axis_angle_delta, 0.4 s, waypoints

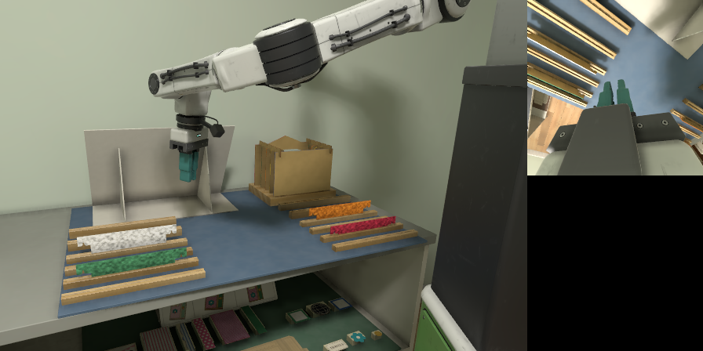R 401 528 174, 3 8 -100, 93 -38 0, 12. Base. Camera -505 316 427, 96 2 -26, 3 -100 3

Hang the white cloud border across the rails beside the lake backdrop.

position: -9.4 10.6 -4.4; rotation: 0.25 -0.04 0.97 19.3
